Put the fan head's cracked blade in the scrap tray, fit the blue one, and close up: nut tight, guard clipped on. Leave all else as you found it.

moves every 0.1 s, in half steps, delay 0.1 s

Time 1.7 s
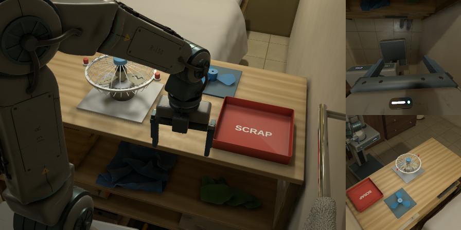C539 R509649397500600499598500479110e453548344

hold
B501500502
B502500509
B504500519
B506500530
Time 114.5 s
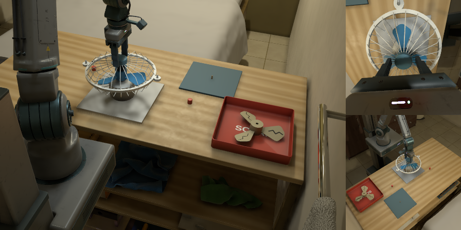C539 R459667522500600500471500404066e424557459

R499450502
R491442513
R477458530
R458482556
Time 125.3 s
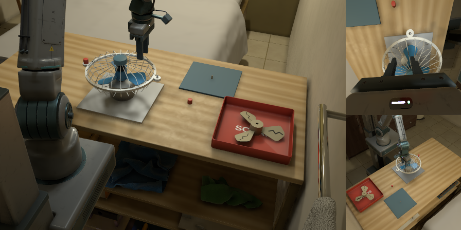C539 R484663523500600500470500405038e433561466

R612534481
R609540481
R606546482
R598560484
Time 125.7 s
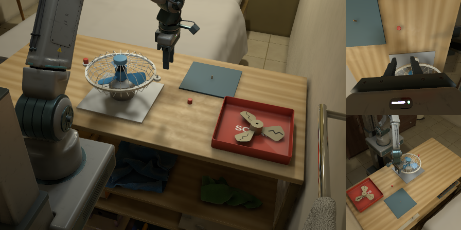C539 R506670519500600500470500405038e445568473

R589574485
R571588487
R549596492
R525588495
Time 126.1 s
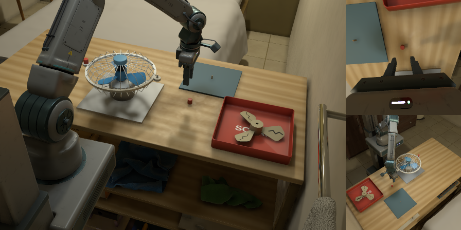C539 R521687517500600500470500405038e458579481

R508568498
R500538500
hold
hold
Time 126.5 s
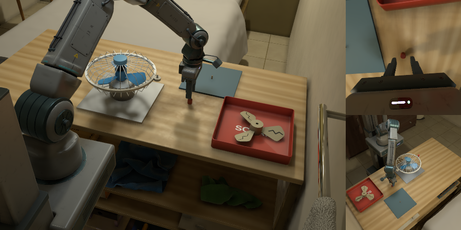C539 R522697517500600500470500405038e461583483

hold
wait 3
R500518500
R502536501
R503548499
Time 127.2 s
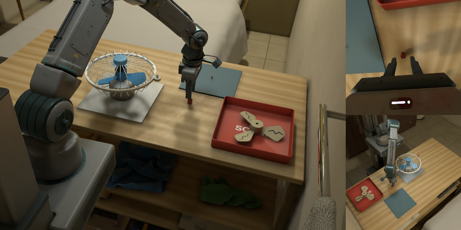C539 R522698517500600500470500405038e462585484

R502540501
R498524499
hold
hold
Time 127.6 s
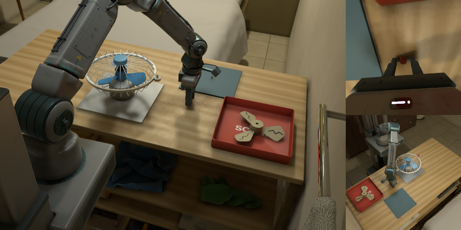C539 R522705517500600500470500405038e464588486

R500500500500500500462
hold
hold
hold
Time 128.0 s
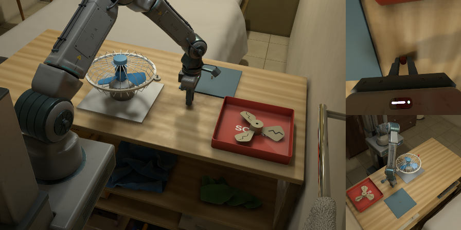C539 R522705517500600500470500405017e464588486

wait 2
R498474499
R494448498
R478420497
R460412495
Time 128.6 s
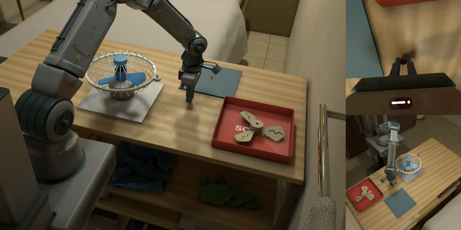C539 R521699517500600500470500405017e460582483

R445408492
R435412490
R430418489
R426424489
